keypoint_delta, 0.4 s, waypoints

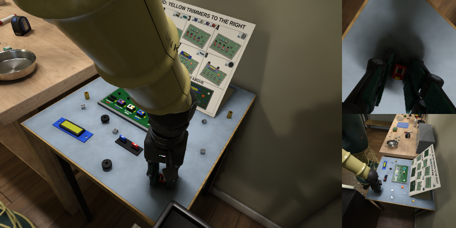R 21 471 272, 1 100 -1, -98 1 18, 27. Base. Camera 494, 6 70 72, 100 -9 0

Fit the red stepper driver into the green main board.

R499499500481501505520501497 B500500500
